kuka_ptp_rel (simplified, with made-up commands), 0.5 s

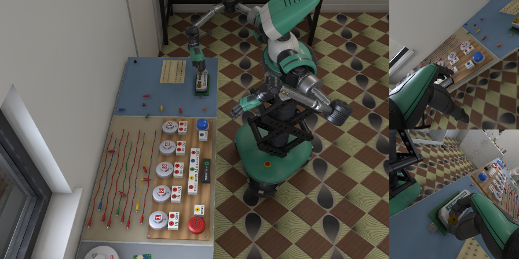R joints 106 64 -101 103 125 -68 -65, 455 -191 68, -1 -2 -100, -11 99 -2, 18, tips 16 32 124, 24 63 125, 6 66 126, -10 41 58, -22 41 53. L joints 100 110 -59 128 106 -78 7, 359 376 245, 0 0 -100, -97 26 0, 96, tips 15 12 123, 21 -106 124, 4 -106 125, -13 -107 122, -28 -104 102. Torso joints 216. Base. Camera 789 1503 1563, -10 -63 -77, -98 20 -4

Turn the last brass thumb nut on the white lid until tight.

R: PTP_REL {A1 6.76, A2 10.48, A3 -6.83, A4 20.07, A5 -36.18, A6 16.70, A7 66.76}
R: GRIP(2.8)
R: SET_thumb({thumb_x -0.7, thumb_y -0.9, thumb_z 0.6})
R: SET_little({little_x -0.4, little_y 0.8, little_z -1.3})
L: PTP_REL {A1 0.04, A2 -0.03, A3 0.10, A4 0.08, A5 0.01, A6 -0.09, A7 0.12}
